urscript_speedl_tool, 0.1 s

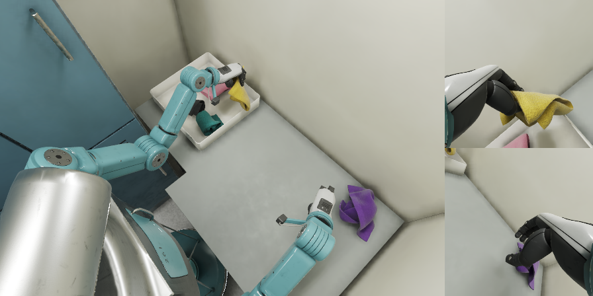R 240 800 182, 12 98 17, 56 -21 80, 45, tips 15 17 125, 21 76 125, 4 77 125. L 15 760 632, 33 92 23, -74 40 -55, 6, tips 6 -30 124, 22 -48 125, 7 -54 127. Base. Camera 1744, -6 90 43, 100 7 0

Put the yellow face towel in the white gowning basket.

speedl(in_tool([0.000, 0.000, 0.000, 0.00, 0.00, 0.00]), a=5) # right
rq_move(137) # right
set_thumb([0.000, 0.000, 0.000]) # right
set_index([0.000, 0.000, 0.000]) # right
set_middle([0.000, 0.000, 0.000]) # right
speedl(in_tool([-0.106, -0.024, 0.018, 0.09, -0.25, -0.47]), a=5) # left
rq_move(255) # left
set_thumb([0.000, 0.000, 0.000]) # left
set_index([0.000, 0.000, 0.000]) # left
set_middle([0.000, 0.000, 0.000]) # left
set_base([0.000, 0.000, 0.00])
